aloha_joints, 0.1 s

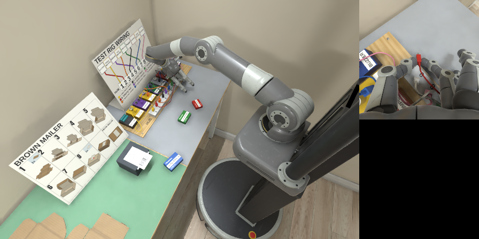R joints 8 79 12 47 -77 98 -164, 700 -193 834, -33 -55 -77, -86 51 0, 7, tips 0 -17 175, 30 100 173, 0 13 178, -30 107 171. Torso joints 814. Base. Camera 64 595 1777, 37 -44 -82, -76 -65 0
[0.141, 1.376, 0.207, 0.812, -1.339, 1.712, -2.869, 0.04, 0.000, -0.017, 0.175, 0.030, 0.100, 0.173, 0.000, 0.013, 0.178, -0.030, 0.107, 0.171, 0.814, 0.000, 0.000, 0.000]

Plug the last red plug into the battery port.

[0.166, 1.337, 0.235, 0.862, -1.346, 1.692, -2.851, 0.00, 0.000, -0.012, 0.174, 0.030, 0.100, 0.173, 0.000, 0.005, 0.176, -0.030, 0.105, 0.172, 0.814, 0.000, 0.000, 0.000]
